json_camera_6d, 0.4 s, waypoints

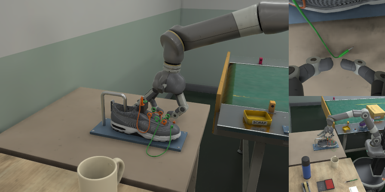R 77 70 984, -10 91 41, -89 -27 38, 13, tips 0 -19 158, 30 117 163, 0 17 160, -30 121 160. Camera 452, 1 -93 -37
{"arm": {"position": [0.077, 0.070, 0.984], "rotation": [-0.453, 0.328, -0.829, -0.886, -0.266, 0.379], "gripper": 0.013, "thumb": [0.000, -0.019, 0.158], "index": [0.030, 0.117, 0.163], "middle": [0.000, 0.017, 0.160], "ring": [-0.030, 0.121, 0.160]}}

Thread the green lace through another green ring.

{"arm": {"position": [0.073, 0.059, 0.981], "rotation": [-0.759, 0.236, -0.607, -0.648, -0.370, 0.666], "gripper": 0.016, "thumb": [0.000, -0.021, 0.158], "index": [0.030, 0.122, 0.159], "middle": [0.000, 0.019, 0.160], "ring": [-0.030, 0.124, 0.157]}}
